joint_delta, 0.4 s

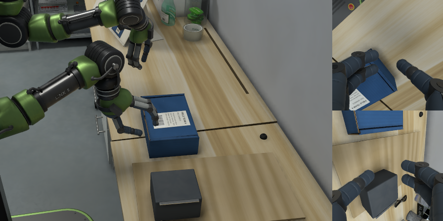R joints -29 -21 124 -2 -101 31, 392 -109 175, 68 -3 -73, 73 -3 68, 39, tips 0 -29 146, 12 28 147, -12 28 147. L joints -11 -9 116 -38 -85 -126, 435 229 177, -1 8 -100, 67 74 6, 26, tips 0 22 146, 12 -21 147, -12 -21 146. Torso joints 716. Base. Camera 224 -1031 922, 19 78 -60, 98 -21 3

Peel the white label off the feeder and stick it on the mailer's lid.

done
